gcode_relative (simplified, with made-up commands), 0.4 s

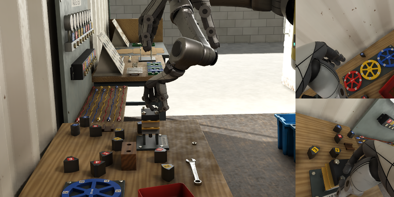R 528 -194 978, 0 0 -100, 75 -66 0, 5, tips 17 36 123, 19 67 123, 7 47 75, -11 44 66. L 500 343 1265, 0 0 -100, -100 0 0, 104, tips 9 10 133, 25 -112 135, 6 -113 135, -11 -113 131. Base. Camera 570 1071 1349, -1 -97 -25, -100 2 -2

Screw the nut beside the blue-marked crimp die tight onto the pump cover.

T1 G91 G1 X1.0 Y-0.1 Z0.0 A0.1 B0.2 C48.8 S9.2
T1 M100 (thumb) -0.4 1.3 -1.0
T1 M100 (index) -0.2 -1.4 0.1
T1 M100 (middle) -1.0 -0.1 4.2
T1 M100 (ring) 0.0 -1.0 3.1
T2 G91 G1 X-0.5 Y-0.7 Z0.4
